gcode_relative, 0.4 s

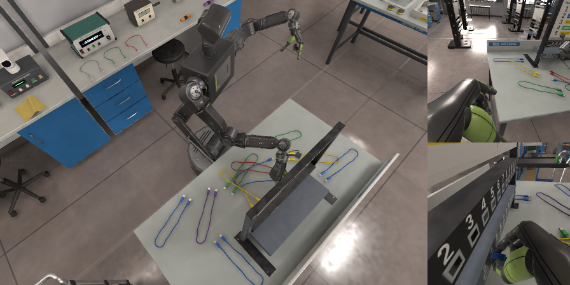R 641 -302 101, 59 -20 -78, -30 -95 2, 0, tips 13 40 122, 15 62 126, 6 45 62, -10 43 56, -22 42 51. L 329 422 288, -11 -63 -77, -99 17 1, 72, tips 15 12 123, 16 -105 124, 6 -44 75, -10 -40 67, -21 -39 60. Base. Camera 604 -818 1322, -30 40 -87, 85 52 -6

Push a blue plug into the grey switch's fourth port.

T1 G91 G1 X-6.2 Y-2.6 Z-0.4
T2 G91 G1 X0.7 Y0.0 Z-0.2 A0.0 B0.0 C0.0 S72.0
